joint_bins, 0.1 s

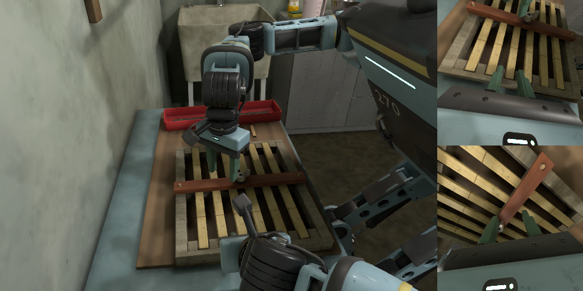R joints 118 12 -89 88 -95 90 28, 514 -4 84, -1 -1 -100, 73 -68 0, 49. L joints 99 59 -83 103 -59 49 -66, 494 167 53, 0 -77 -63, -100 0 0, 31. Torso joints 315. Base. Camera 583 540 539, -9 -82 -57, -99 12 -1

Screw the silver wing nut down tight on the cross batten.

128 134 128 136 128 128 118 114 128 128 128 128 128 128 128 71 128 128 128 128
